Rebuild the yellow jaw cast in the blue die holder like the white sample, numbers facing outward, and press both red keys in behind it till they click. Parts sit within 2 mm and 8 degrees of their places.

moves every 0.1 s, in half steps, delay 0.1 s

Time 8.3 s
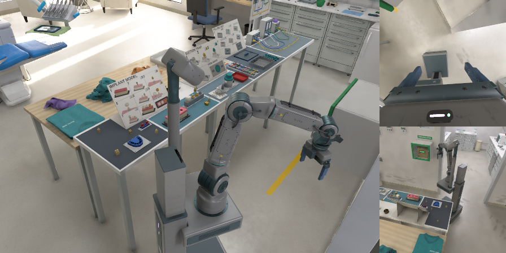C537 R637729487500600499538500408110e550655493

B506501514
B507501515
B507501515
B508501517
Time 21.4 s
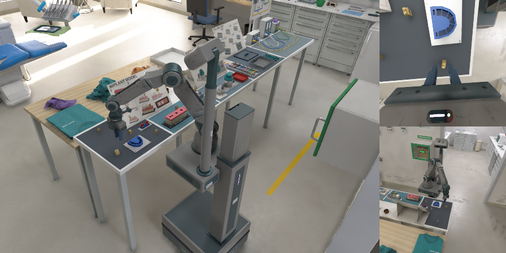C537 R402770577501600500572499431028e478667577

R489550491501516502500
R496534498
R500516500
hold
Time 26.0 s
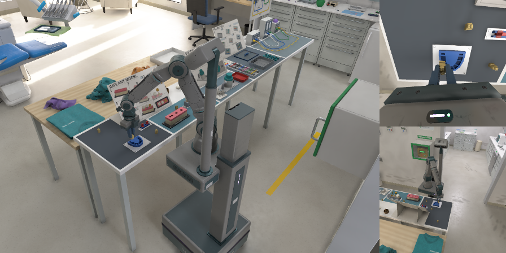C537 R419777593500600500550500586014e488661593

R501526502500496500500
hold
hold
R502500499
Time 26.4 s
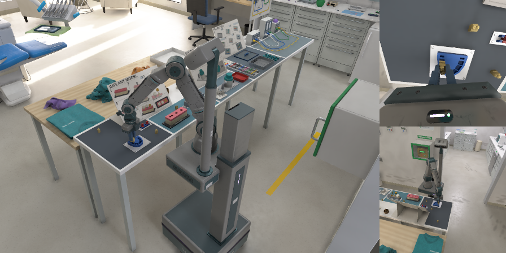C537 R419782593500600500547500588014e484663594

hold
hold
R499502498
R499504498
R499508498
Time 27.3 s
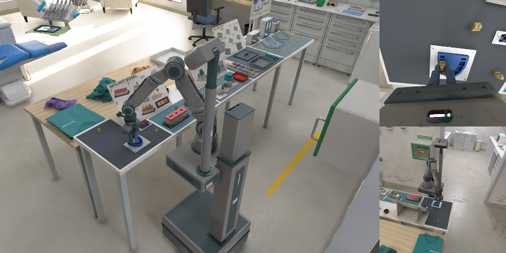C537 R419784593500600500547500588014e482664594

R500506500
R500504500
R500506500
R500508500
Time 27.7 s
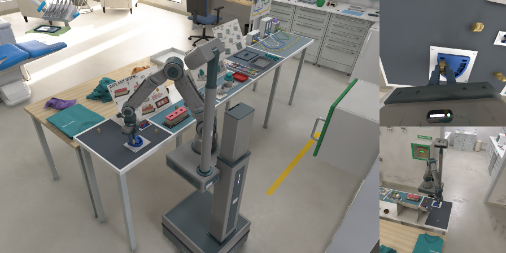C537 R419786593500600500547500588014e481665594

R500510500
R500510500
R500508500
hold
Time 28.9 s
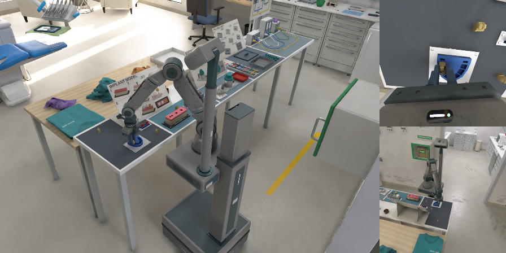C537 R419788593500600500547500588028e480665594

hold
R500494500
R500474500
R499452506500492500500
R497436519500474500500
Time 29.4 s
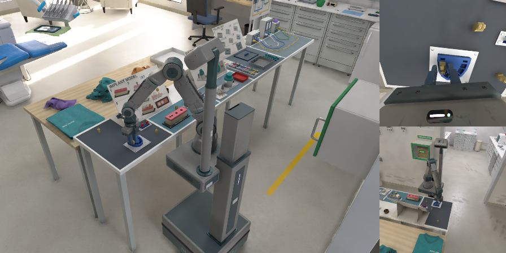C537 R419786593500600500547500588028e481665594

R492436537500452500500
R486452556500428500500
R483474566500410500500
R482492571500402500500
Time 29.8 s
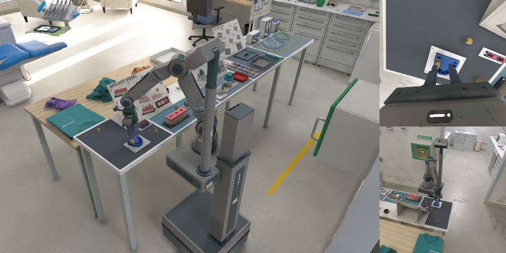C537 R417774600500600500518500598028e488662597

R480500573500400500500
R482506571502400499500
R482514569502406499500
R486528556500424500500
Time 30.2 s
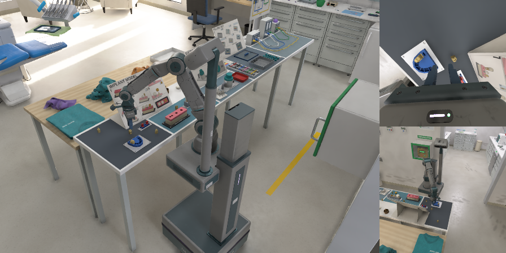C537 R413773614500600500451500587028e485664606

R490538538500448500500
R495540518501472502500
R499532506
hold
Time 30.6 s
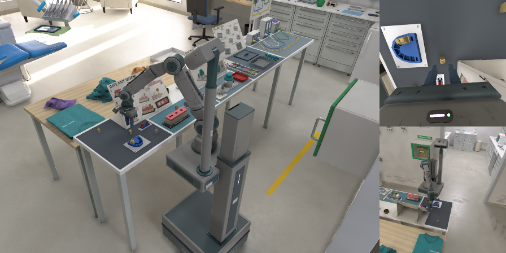C537 R410780623500600500421500561028e481668614

R500504500
hold
hold
R500520500500500500500
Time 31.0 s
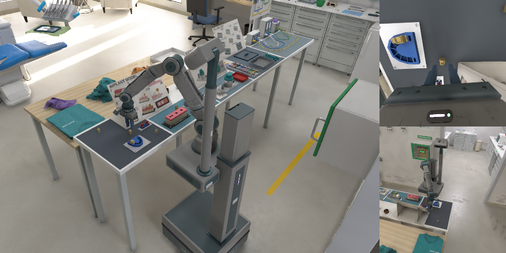C537 R410782623500600500420500560028e480669614

R500538500500498500500
R500542500499496498500
R500530500
R502516499
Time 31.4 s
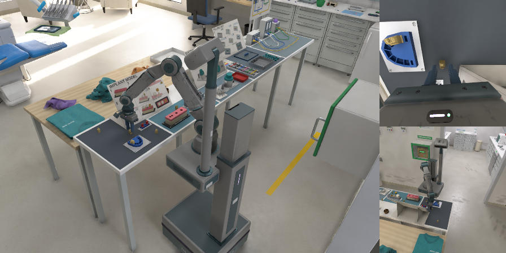C537 R410788623500600500419500559028e477671616

hold
hold
hold
R500500500500500500472
hold
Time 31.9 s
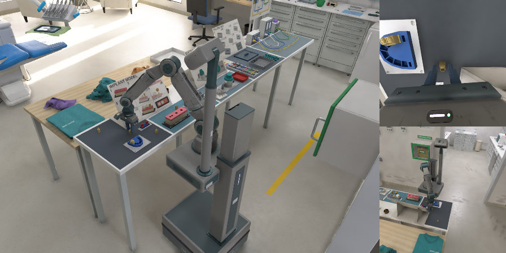C537 R410790622500600500419500559028e476672616

hold
hold
R500488500
R500468500
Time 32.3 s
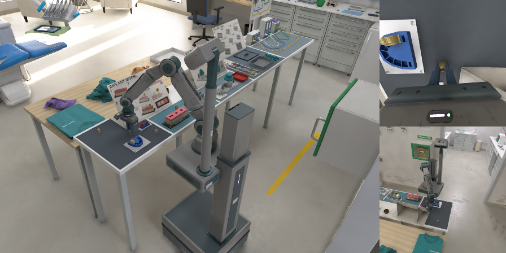C537 R410790622500600500419500559014e476672616

R500444497500504500500
R504424492500508500500
R514418471500528500500
R529426441500558500500
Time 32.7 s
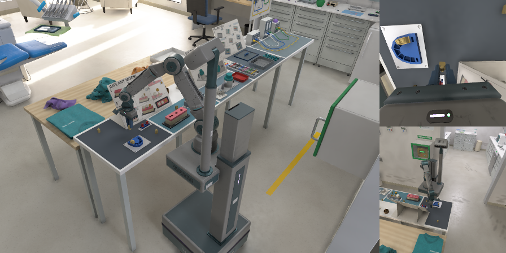C537 R411778621500600500422500562014e481668614

R541448415500580500500
R547474406500588500500
R547502406499590498500
R546524409499590498500
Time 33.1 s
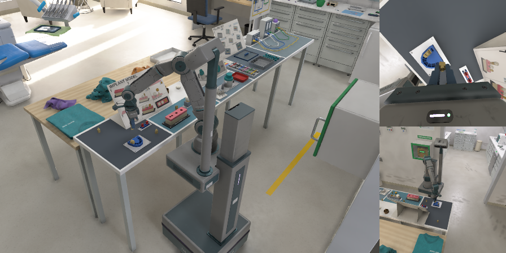C537 R419769605500600500466499594014e492660602

R538542425499574498500
R524558451500548500500
R511560478500524500500
R503546493
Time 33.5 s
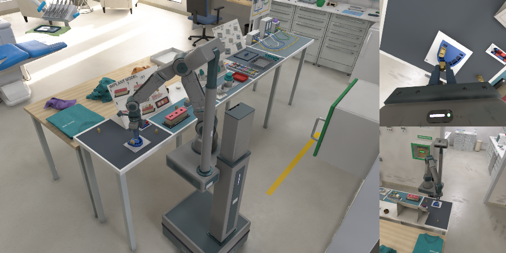C537 R426778592501600500510500600014e492660596

R502524499
R501510502
hold
R500500500
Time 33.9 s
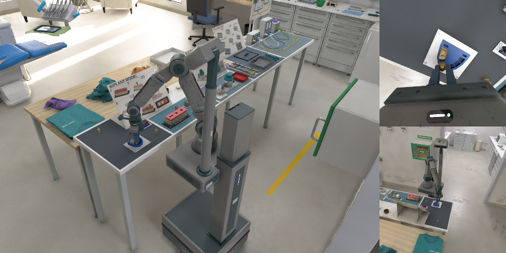C537 R426783591501600500512500599014e488661596

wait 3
R497500500
R493504500
R491506501
R491506501
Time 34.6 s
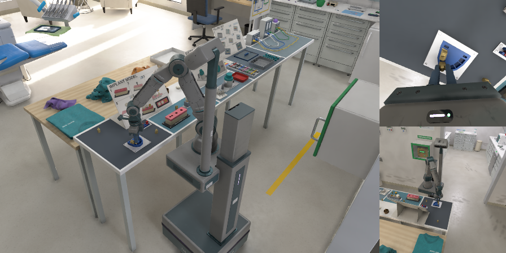C537 R426783591501600500512500599014e488662596

R496506501
R497508500
R497508500
R498506501
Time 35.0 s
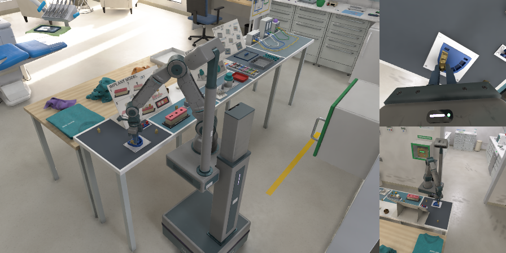C537 R425785591500600500512500599014e486662596

R500506500
R500506500
R500508500
R500510500
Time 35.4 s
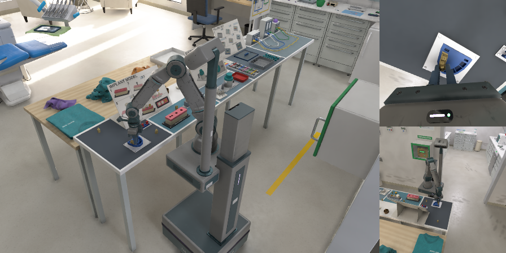C537 R424786591500600500512500599014e485663596

R500510500
hold
hold
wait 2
R502502499500500500514
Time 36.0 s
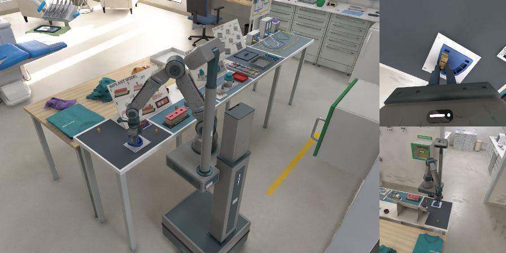C537 R424788591500600500512500599014e484664596

hold
hold
hold
R501488502
R500466500
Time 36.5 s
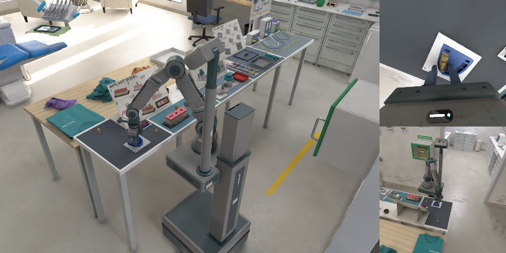C537 R424788591500600500512500599028e483664596

R489444505500504500500
R470430513500512500500
R437438532500524500500
R402458549500538500500
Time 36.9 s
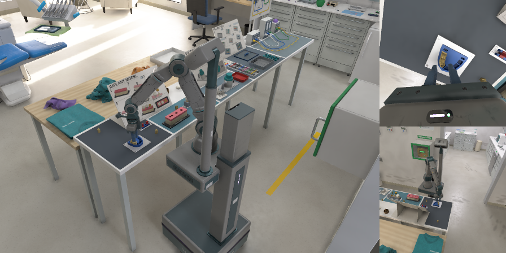C537 R422778592500600500515500599028e488661596

R377482561499548498500
R368494566500550500500
R368500566501552502500
R369500564501552502500
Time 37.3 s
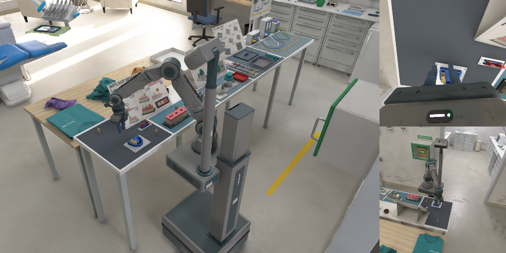C537 R399772603501600500544500590028e475669599

R368504563498552501500
R368508563500550503500
R385520556501544502500
R415536540501532502500
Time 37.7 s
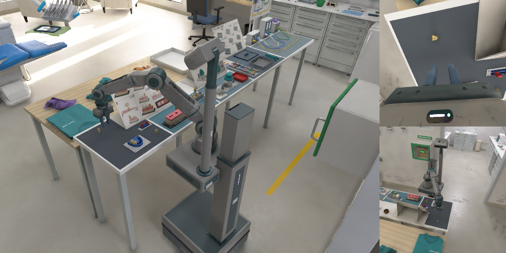C537 R373773616501600499573500568028e456687604

R450544523501520502500
R479540512
R495526503
hold
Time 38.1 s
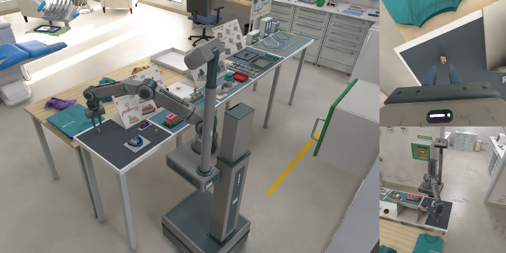C537 R361781622501600499583500555028e445703606

hold
hold
R500520500500498500500
R503538500
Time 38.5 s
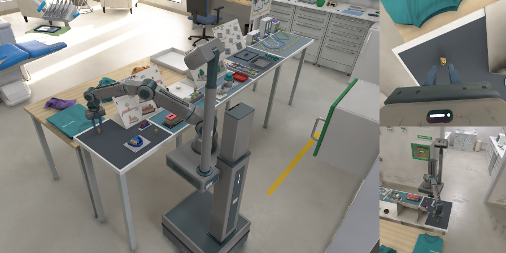C537 R361782622500600500583500555028e445703606

R504544502500498500500
R504532502498498501500
R503518500
hold
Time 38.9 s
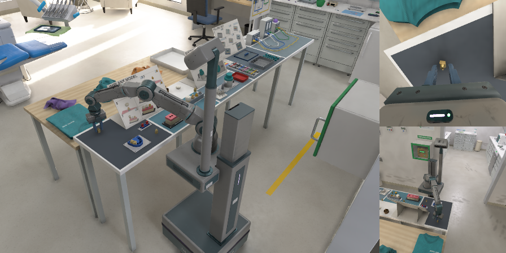C537 R361789622500600499582500557028e444704606

hold
hold
R500498500500500500472
hold
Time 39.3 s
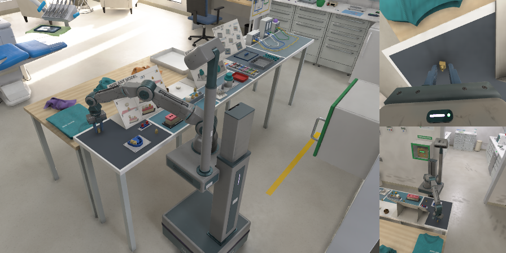C537 R361790622500600499582501557028e444705607

hold
hold
R501498502
R501480502
R502456499500498500500
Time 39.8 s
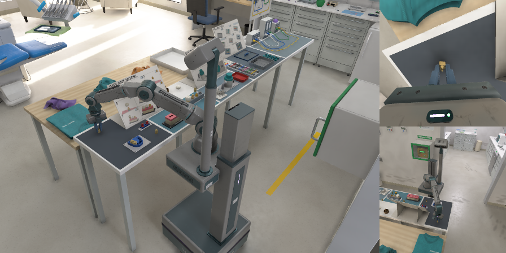C537 R361790622500600499582501557013e444705607

R508428497500496500500
R522416490500488500500
R556418475500470500500
R593434459500450500500
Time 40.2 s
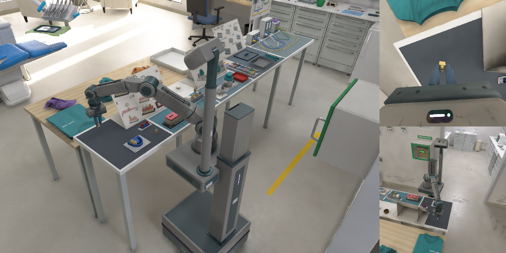C537 R364775621500600499579501562013e448698606

R620460448502438499500
R630484446502432499500
R632498444500430497500
R632500444499428498500
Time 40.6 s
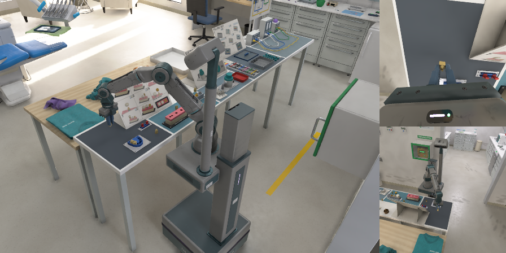C537 R391768609499600500539500592013e471672602

R632500442499428498500
R631504443499430498500
R626516443500432497500
R617532450500438497500
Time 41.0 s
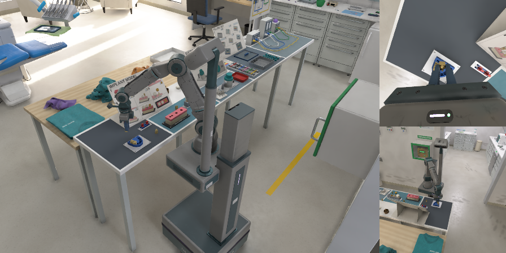C537 R414769599500600500497500600013e486662600

R582552464499454498500
R545564481499474498500
R517556493
R505538497500498500500
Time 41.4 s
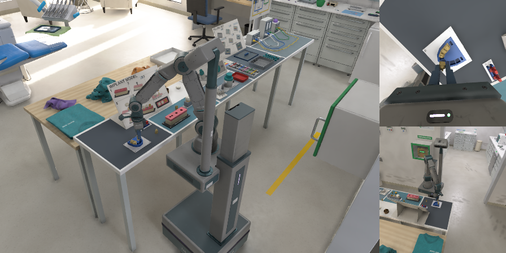C537 R429779593501600500469500595013e494659598

R502516499
hold
R498500501
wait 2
R497500500
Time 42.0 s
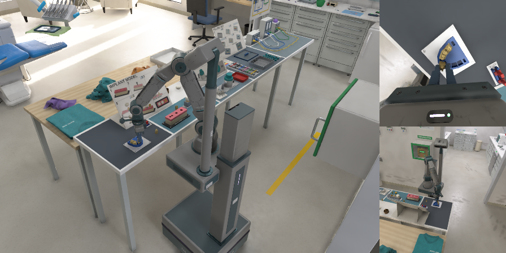C537 R430783593500600500469500595013e491660598

R493504497
R493506497
R493508497
R497506500
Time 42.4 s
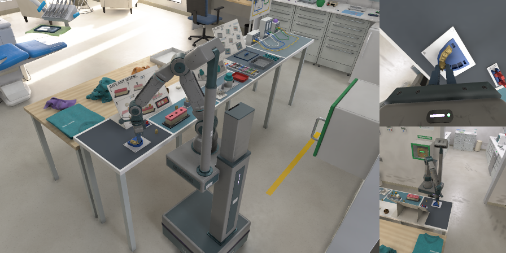C537 R428784593500600500469500595013e489661598

R497508500
R499508498
R500506500
R500506500
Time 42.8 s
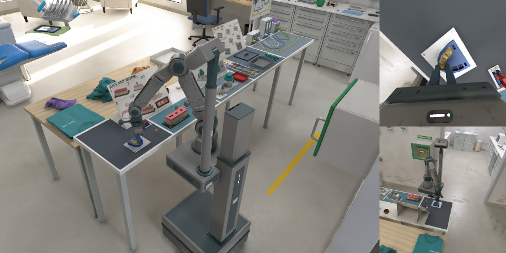C537 R428785592500600500469500595013e488662599

R500508500
R500510500
R500508500
R500506500
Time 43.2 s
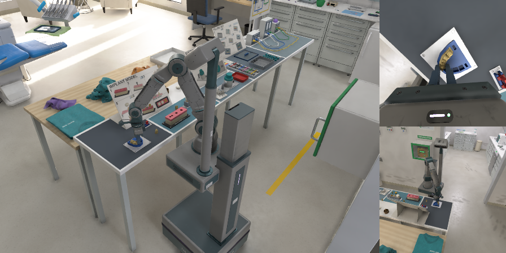C537 R428787592500600500469500595013e487662599

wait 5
R500502500
hold
hold
R502502499500500500515
hold
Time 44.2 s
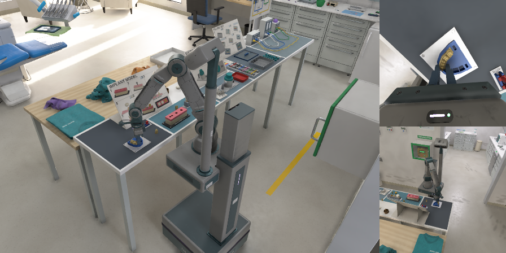C537 R428787592500600500469500595013e486663599

hold
hold
R498488501
R500466500
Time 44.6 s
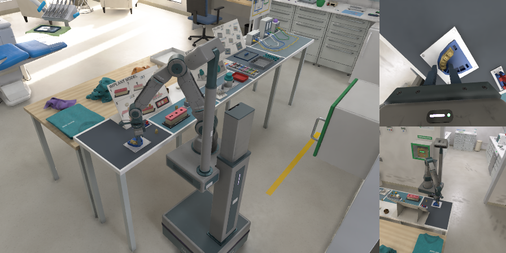C537 R428788592500600500469500595028e486663599

R505444511
R513430530500504500500
R525436563500506500500
R538458600500510500500
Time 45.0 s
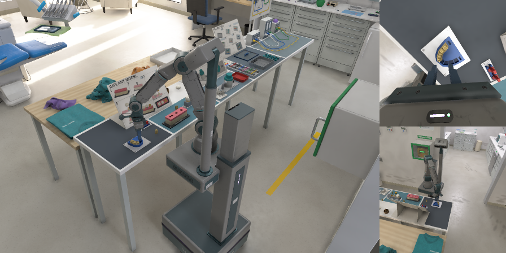C537 R429776596500600500470500595028e494659598

R548480625500512500500
R551494635500514500500
R552498637500512500500
R553500636500512500500
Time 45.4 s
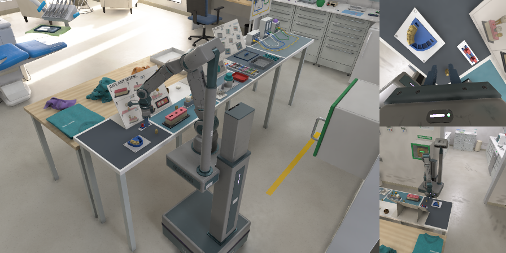C537 R440772625500600500479500598028e504656603

R555500638500514500500
R555500635502514499500
R557500634502514499500
R559500634502512499500
